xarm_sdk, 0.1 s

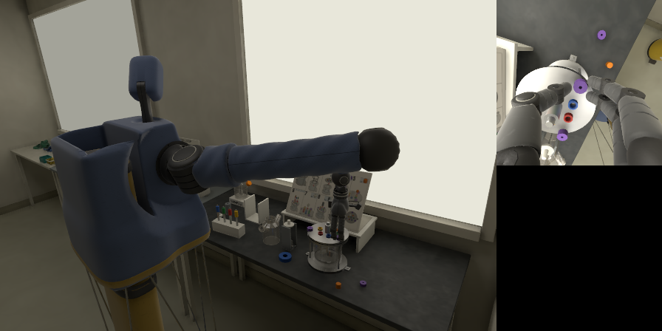R 639 -450 193, 0 0 -100, -93 -37 0, 26, tips 0 -25 176, 15 23 178, -15 24 178. Base. Camera -448 -1109 954, 63 71 -33, 73 -68 -6
arm.set_servo_cartesian([638.9, -449.7, 193.0, 179.8, -0.2, -68.5])
arm.set_gripper_position(145)
arm.move_thumb(0.0, -24.8, 176.4)
arm.move_index(15.2, 23.5, 177.9)
arm.move_middle(-15.2, 23.7, 178.0)
base.move(0.0, 0.0, 0.0)

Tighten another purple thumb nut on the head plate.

arm.set_servo_cartesian([637.8, -448.5, 192.7, 179.7, -0.1, -44.4])
arm.set_gripper_position(146)
arm.move_thumb(0.0, -24.0, 176.3)
arm.move_index(15.2, 22.7, 178.2)
arm.move_middle(-15.2, 23.9, 177.9)
